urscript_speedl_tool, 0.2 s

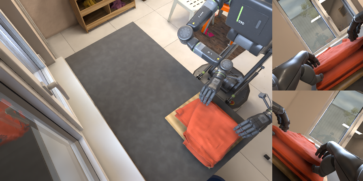R 324 944 462, -35 76 -54, -50 -64 -58, 32, tips 15 23 124, 21 70 125, 4 69 125, -13 70 122, -27 74 109. L 445 943 302, -61 76 -22, 68 64 36, 30, tips 15 -25 125, 21 -70 125, 4 -70 125, -13 -69 122, -28 -73 109. Base. Camera 1009, -7 86 51, 100 8 0

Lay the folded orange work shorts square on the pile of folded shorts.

speedl(in_tool([-0.005, 0.001, 0.006, 0.00, 0.00, 0.00]), a=5) # right
rq_move(190) # right
set_thumb([0.001, 0.010, 0.000]) # right
set_index([0.000, -0.018, 0.000]) # right
set_middle([0.000, -0.017, 0.000]) # right
set_ring([0.000, -0.021, 0.000]) # right
set_little([0.000, -0.014, 0.000]) # right
speedl(in_tool([-0.003, -0.001, 0.008, 0.00, 0.00, 0.00]), a=5) # left
rq_move(198) # left
set_thumb([0.000, -0.017, 0.000]) # left
set_index([0.000, 0.018, 0.000]) # left
set_middle([0.000, 0.017, 0.000]) # left
set_ring([0.000, 0.021, 0.000]) # left
set_little([0.000, 0.017, 0.000]) # left
set_base([0.000, 0.000, 0.00])
